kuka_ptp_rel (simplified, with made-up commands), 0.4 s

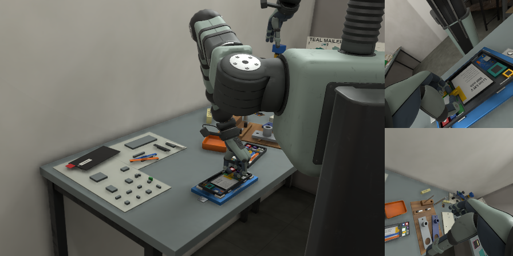R joints 142 -3 57 75 61 -23 -11, 562 11 402, 0 0 -100, 100 0 0, 81, tips 13 -10 103, 18 89 104, 3 90 105, -11 90 102. L joints 109 9 14 95 -4 -40 -125, 385 137 21, -4 16 -99, 64 76 10, 2, tips 15 -27 91, 15 -47 92, 5 -37 56, -8 -35 50. Torso joints 821. Base. Camera -673 388 618, 92 -10 -38, -9 -99 5

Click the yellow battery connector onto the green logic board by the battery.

L: PTP_REL {A1 -0.56, A2 -0.08, A3 -0.08, A4 -0.34, A5 -0.09, A6 0.21, A7 -0.11}
L: GRIP(0.0)
